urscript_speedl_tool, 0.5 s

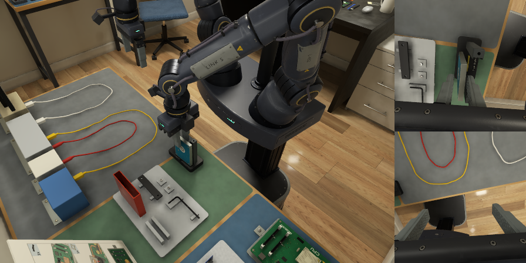R -211 462 793, 0 100 0, -57 0 82, 110. L -50 584 521, 3 100 2, 71 -3 71, 22. Base. Camera 699, -1 72 69, 100 1 0

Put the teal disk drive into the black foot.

speedl(in_tool([0.000, 0.000, 0.000, 0.00, 0.00, 0.00]), a=5) # right
rq_move(0) # right
speedl(in_tool([0.001, 0.000, 0.007, 0.00, 0.00, 0.00]), a=5) # left
rq_move(255) # left
set_base([0.000, 0.000, 0.000])
